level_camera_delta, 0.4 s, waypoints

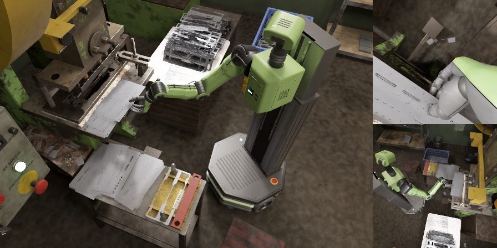R -276 1208 1058, -93 27 26, 23 96 -18, 17, tips 15 29 124, 21 62 125, 4 60 126, -12 60 121. Base. Camera 1978, 1 79 61, 100 -1 0

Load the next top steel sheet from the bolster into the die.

R500500500500501499485t500508500i500494500m500491500r500495500 B500500500
